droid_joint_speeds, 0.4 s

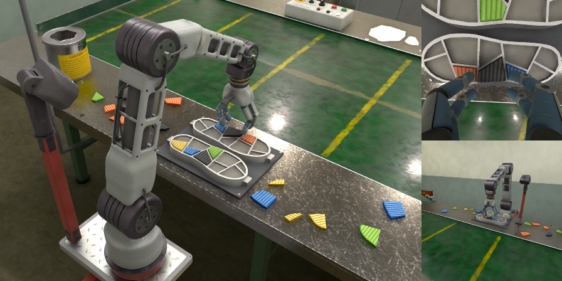R joints 3 9 109 0 62 -97, 775 -21 64, -1 0 -100, -8 100 0, 60, tips 19 -38 146, 18 39 147, -18 37 146, -18 -37 146. Torso joints 204. Camera -170 -614 879, 63 46 -62, 60 -80 2

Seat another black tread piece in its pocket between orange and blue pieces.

[-0.02, -0.06, 0.07, 0.02, -0.12, 0.01, 0.68, 0.000, 0.029, 0.000, 0.000, -0.027, 0.000, 0.000, -0.030, 0.001, 0.000, 0.030, 0.000, 0.000]
